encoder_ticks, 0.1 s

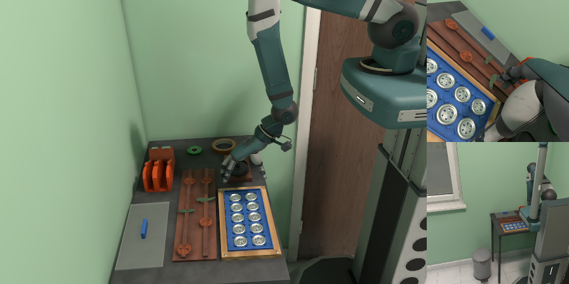R joints 0 60 135 -53 0, 432 16 920, 2 0 -100, 100 0 2, 96, tips 15 -12 123, 24 105 124, 6 103 126. Torso joints 858. Base. Camera 510 860 1550, 1 -86 -51, -100 3 -6
2046,2734,3587,1439,2050,96,15,-12,123,24,105,124,6,103,126,858,0,0,2048

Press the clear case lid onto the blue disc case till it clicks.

2046,2734,3587,1439,2050,96,15,-13,123,24,106,124,6,106,125,858,0,0,2048
